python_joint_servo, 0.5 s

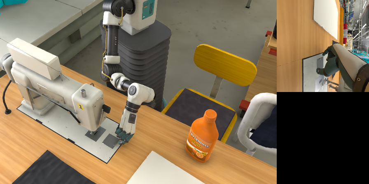R joints 24 27 89 -16 -90 9, 468 -529 28, -33 -47 -82, 86 -51 -6, 35, tips 15 12 124, 15 80 125, 6 44 74, -10 40 66, -22 39 60. Torso joints 320. Camera 993 -909 1029, -49 46 -74, 67 75 2
arm.servo_j([0.424, 0.468, 1.555, -0.286, -1.570, 0.159])
arm.gripper.move(0.035)
arm.move_thumb(0.015, 0.012, 0.124)
arm.move_index(0.015, 0.080, 0.125)
arm.move_middle(0.006, 0.044, 0.074)
arm.move_ring(-0.010, 0.040, 0.066)
arm.move_little(-0.022, 0.039, 0.060)
torso.move(0.320)

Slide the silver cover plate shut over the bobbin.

arm.servo_j([0.606, 0.282, 1.610, -0.487, -1.755, 0.010])
arm.gripper.move(0.038)
arm.move_thumb(0.015, 0.011, 0.124)
arm.move_index(0.015, 0.084, 0.124)
arm.move_little(-0.021, 0.039, 0.060)
